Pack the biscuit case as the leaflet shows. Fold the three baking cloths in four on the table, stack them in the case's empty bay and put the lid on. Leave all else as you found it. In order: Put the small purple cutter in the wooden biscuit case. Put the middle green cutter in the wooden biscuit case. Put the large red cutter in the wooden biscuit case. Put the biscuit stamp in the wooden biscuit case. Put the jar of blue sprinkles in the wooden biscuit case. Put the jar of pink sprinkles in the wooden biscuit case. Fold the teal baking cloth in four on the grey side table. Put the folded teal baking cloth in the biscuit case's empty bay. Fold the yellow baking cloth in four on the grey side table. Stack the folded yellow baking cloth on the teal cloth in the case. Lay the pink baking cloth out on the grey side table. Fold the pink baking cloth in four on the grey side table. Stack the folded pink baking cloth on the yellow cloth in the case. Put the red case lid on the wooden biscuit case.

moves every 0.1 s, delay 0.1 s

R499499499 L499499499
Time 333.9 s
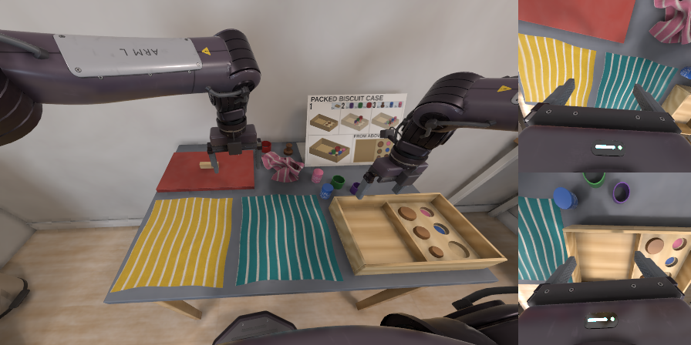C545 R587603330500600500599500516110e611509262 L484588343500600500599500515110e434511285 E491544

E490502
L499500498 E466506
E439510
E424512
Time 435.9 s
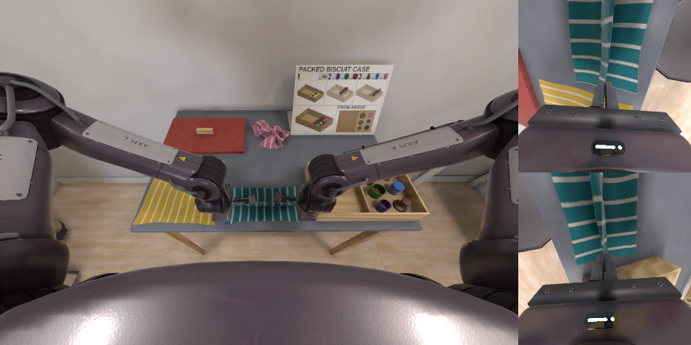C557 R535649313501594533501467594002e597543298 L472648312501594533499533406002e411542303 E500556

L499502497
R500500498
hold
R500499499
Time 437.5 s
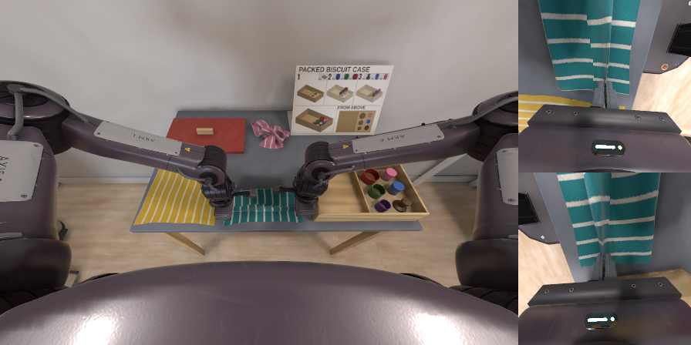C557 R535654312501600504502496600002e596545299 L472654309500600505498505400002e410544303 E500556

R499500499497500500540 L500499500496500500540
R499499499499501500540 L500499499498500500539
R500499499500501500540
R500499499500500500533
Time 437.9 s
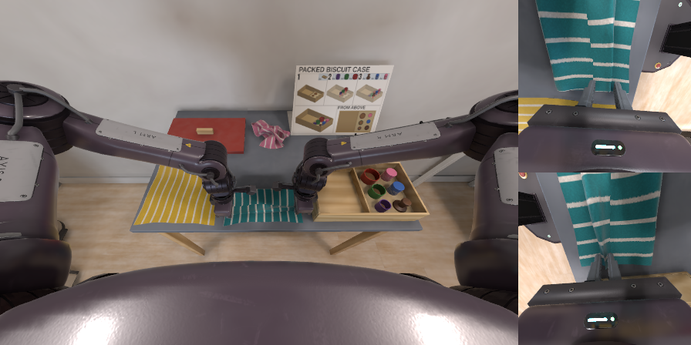C557 R535654312501600500502500600018e596545299 L472654309500600500498500400041e410544303 E500556

hold
hold
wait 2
R500501499 L500502499
R500503498e499498501 L500503498
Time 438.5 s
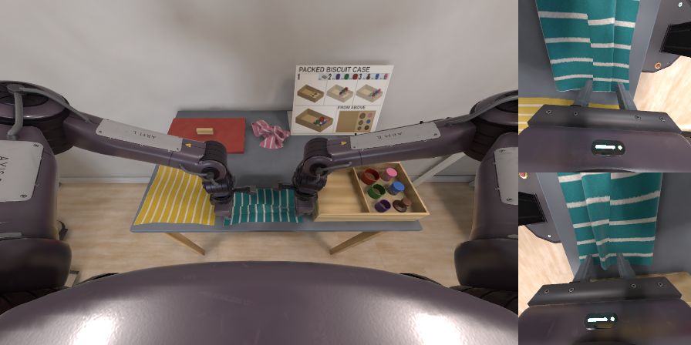C557 R535654312501600500502500600044e596545299 L472654309500600500498500400044e410544303 E500556

R500503495 L499502495e503500501
R500501492 L499501492
R500500491 L500500492
R500500491 L500500491
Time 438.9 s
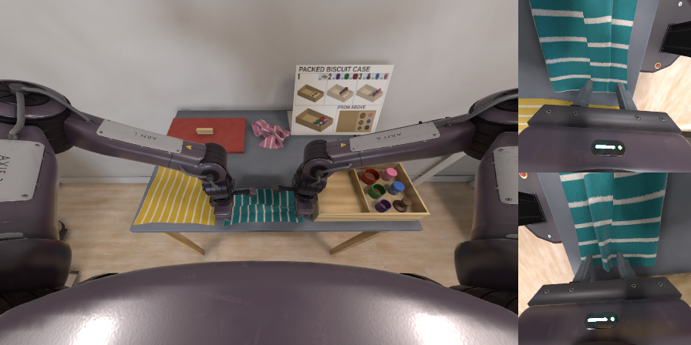C557 R535655310500600500502500600044e595545299 L472655308500600500498500400044e411544303 E500556

R500500491 L500500491
R500499491 L500500491
R500499491 L499500491
R500499492 L499499491
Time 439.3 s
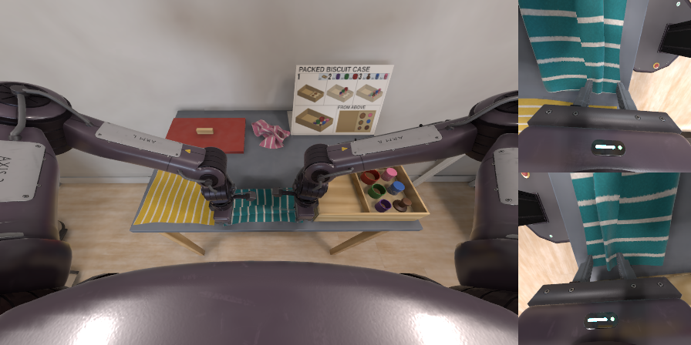C557 R535655307500600500502500600044e596545299 L472655304500600500498500400044e410545303 E500556

R500500493 L500499493
R499500494 L500500495
hold
R500499499
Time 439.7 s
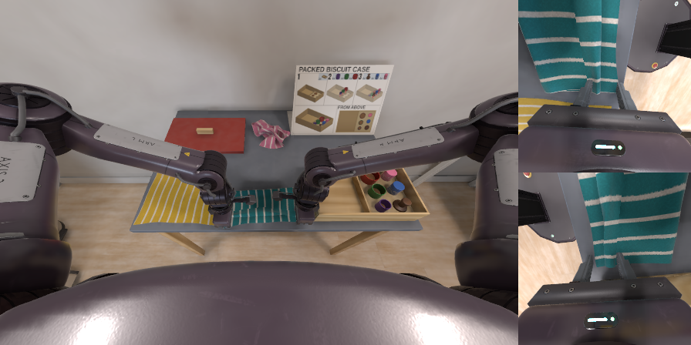C557 R535655304501600500502500600044e596546299 L472655302500600500498500400044e410545303 E500556

hold
hold
R500499497 L500499496
R500499494 L500499493
R499500491 L500499491
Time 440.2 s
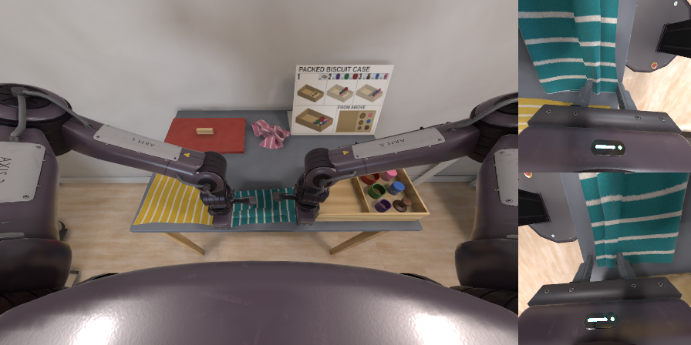C557 R535655303500600500502500600044e596545299 L472655300500600500498500400044e410545303 E500556

R499500489 L499499489
R500499488 L499499488
R500499489 L500499488
R499500489 L500500488
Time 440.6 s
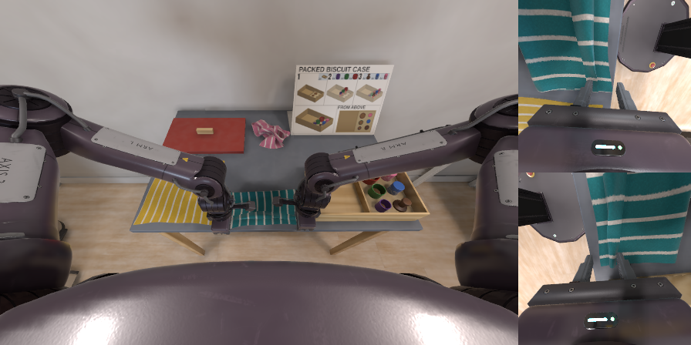C557 R535655299501600500502500600044e597546299 L472655296500600500498500400044e410546303 E500556

R500500489 L500500488
R500500489 L500500488e502500501
R499499489 L500499488e504499502
R499498489 L500498489
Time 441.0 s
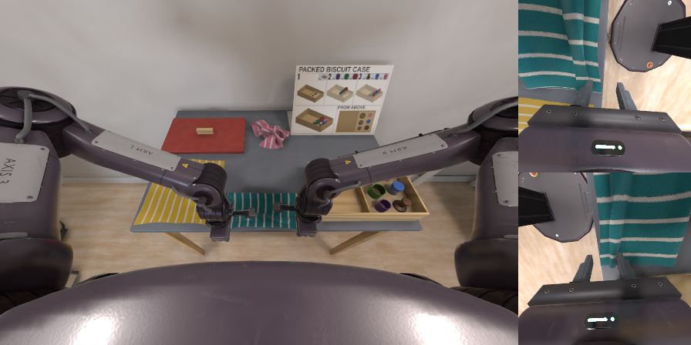C557 R535655295501600500502500600044e597547299 L472655291500600500498500400044e410547303 E500556

R500497489 L500497489
R500494491e500496500 L499495490
R500492492e499493500 L499493492
R500493494 L500493494
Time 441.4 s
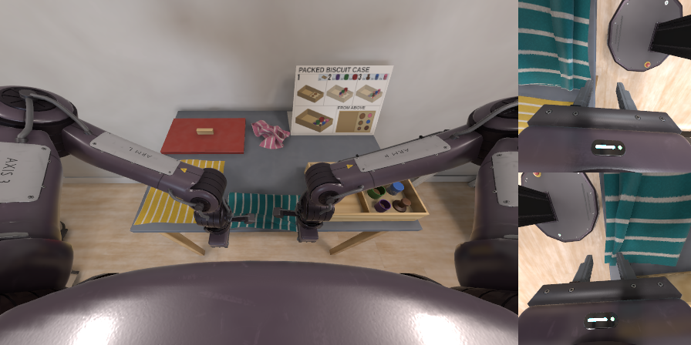C557 R534654291500600500502500600044e597547299 L472654287500600500498500400044e410547303 E500556

R500495495 L500495495
L500496497
hold
L500500499
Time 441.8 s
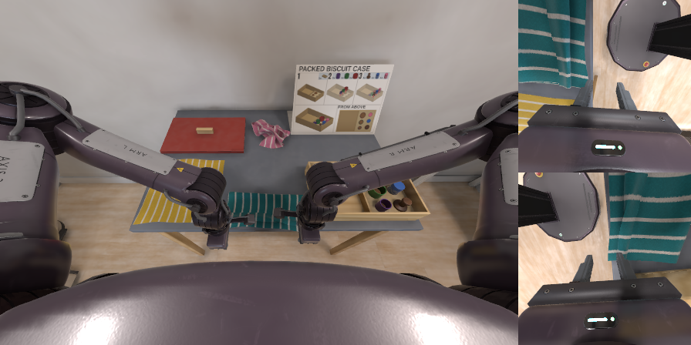C557 R535651289501600500502500600044e597544299 L472651286500600500498500400044e410545303 E500556

R499499499
hold
hold
R499497502500500500496 L501497503501500500496
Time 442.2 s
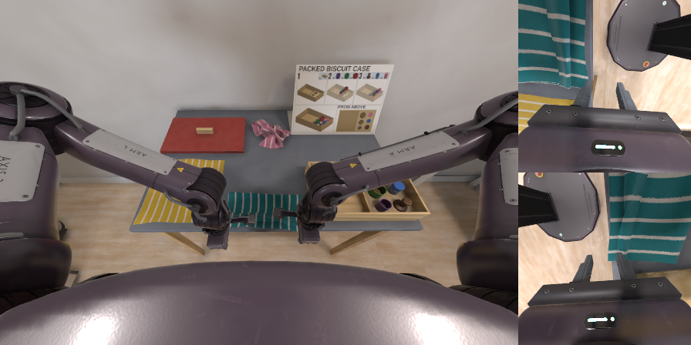C557 R534651289501600500502500600044e597544299 L472651286500600500498500400044e410545303 E500556

R498495507 L503494507
R496492513 L506491514500500500500
R494489518 L508489520
R493491520 L509491524e506491502
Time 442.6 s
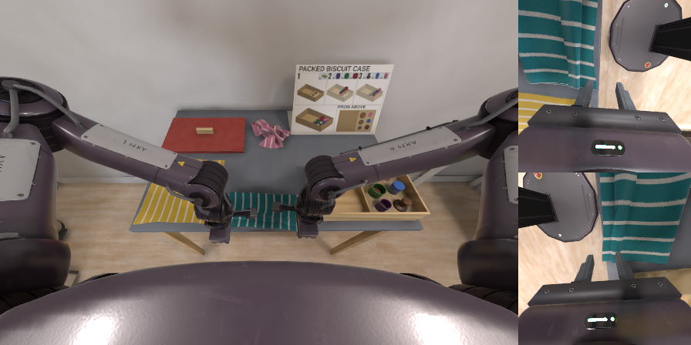C557 R533648294500600500502500600040e597543299 L474648291500600500498500400040e411543303 E500556

R493495520 L511495527e511492504
R494498520 L512498527e510497504
R494499519 L513500526e512501505
R493500518 L513500526
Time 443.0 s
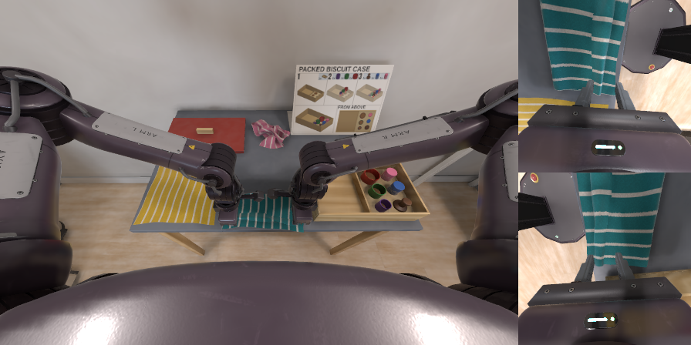C557 R530647303501600500502500600040e594541300 L479646302500600500498500400040e414540304 E500556

R493501518 L513500526
R494503517 L512502526
R494504516 L511504524
R496509511 L507509515
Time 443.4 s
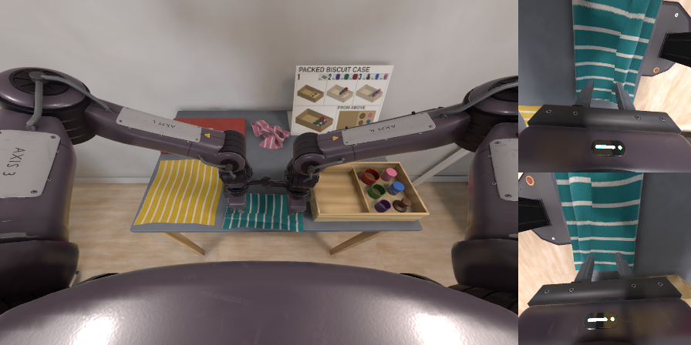C557 R527648311501600499502501600040e591542302 L484648314500600500498500400040e420542307 E500556

R498512505 L503513506
R499513500 L501513501
R500512499 L500511499
R500508499 L499509498
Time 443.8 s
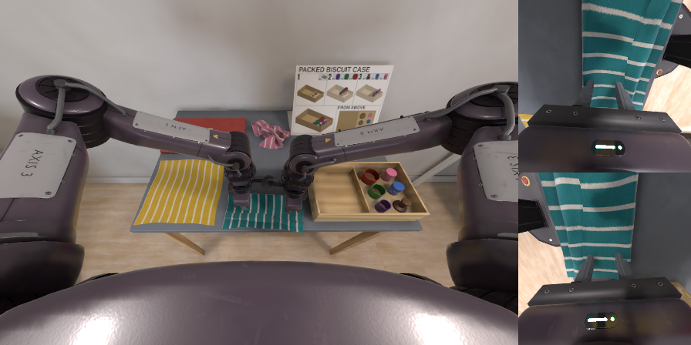C557 R526654313501600500502500600040e588545303 L486653317500600500498500400040e423545308 E500556

R500504499 L499505499
R500502499 L500502499
R500501499 L500501499
hold
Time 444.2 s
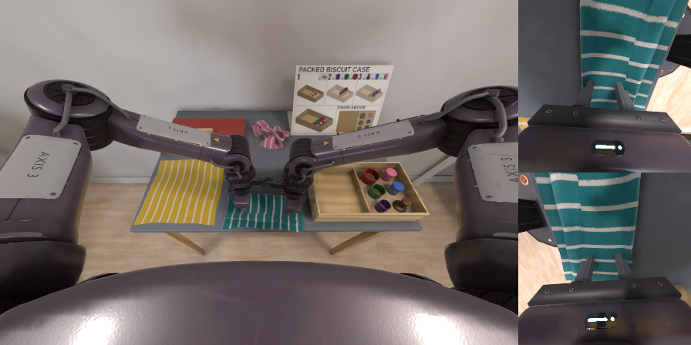C557 R527656313501600500502500600040e588547304 L486656317500600500498500400040e423547308 E500556

hold
R499500499
L500500498
R500500497 L500500496e504497501
R500500494 L500500493e502498500
R500501491e500502500 L500501489
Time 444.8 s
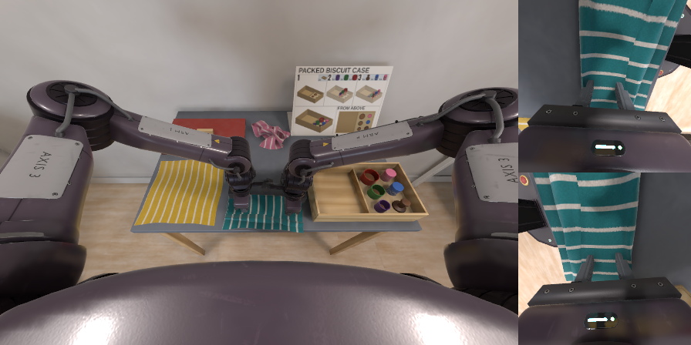C557 R527657313500600500502500600040e588548304 L486657316500600500498500400040e424548308 E500556

R500500488e500499500 L499500486
R500500488 L499500486
R500500488 L499500487
R501500489 L500500486
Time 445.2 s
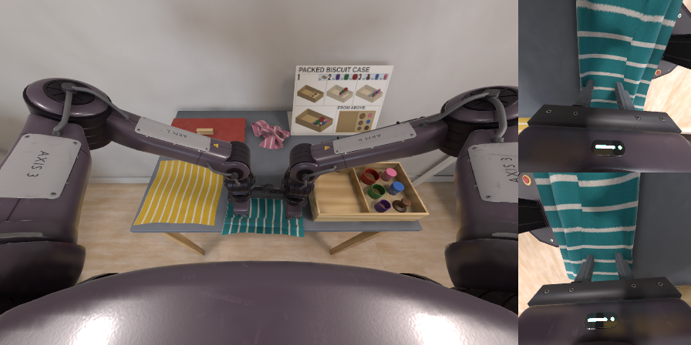C557 R527656309500600500502500600040e588547304 L486656311500600500498500400040e424546308 E500556

R500500489 L500500486
R500500489 L500500486
R500500488 L500500486
R500500489 L500500487
